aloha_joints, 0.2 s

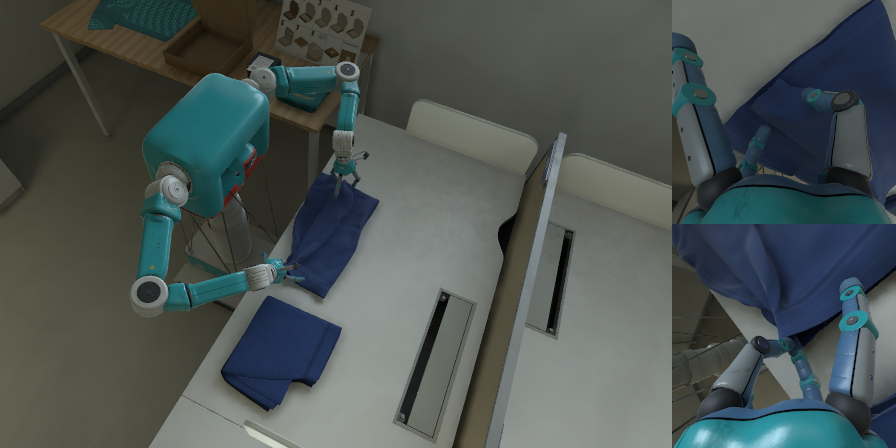R joints 47 77 -55 117 -73 49 -44, 406 -223 46, 6 64 -76, -14 -75 -64, 0, tips 0 5 118, 75 0 122, 0 11 125, -83 0 119. L joints 75 59 -73 117 -103 81 75, 441 208 53, 14 -1 -99, 99 1 14, 53, tips 0 33 123, 95 0 110, 0 -32 123, -94 0 111. Torso joints 334. Base. Camera 776 -820 1392, -18 52 -84, 91 42 7
[1.315, 1.038, -1.268, 2.038, -1.795, 1.409, 1.302, 0.42, 0.000, 0.033, 0.123, 0.095, 0.000, 0.110, 0.000, -0.032, 0.123, -0.094, 0.000, 0.111, 0.819, 1.341, -0.958, 2.038, -1.267, 0.855, -0.774, 0.00, 0.000, 0.005, 0.118, 0.075, 0.000, 0.122, 0.000, 0.011, 0.125, -0.083, 0.000, 0.119, 0.334, 0.000, 0.000, 0.000]

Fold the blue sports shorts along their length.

[1.315, 1.038, -1.268, 2.038, -1.795, 1.409, 1.302, 0.40, 0.000, 0.032, 0.123, 0.096, 0.000, 0.109, 0.000, -0.031, 0.123, -0.097, 0.000, 0.107, 0.819, 1.341, -0.958, 2.039, -1.267, 0.855, -0.774, 0.00, 0.000, 0.026, 0.097, 0.075, 0.000, 0.121, 0.000, -0.032, 0.079, -0.085, 0.000, 0.117, 0.334, 0.000, 0.000, 0.000]
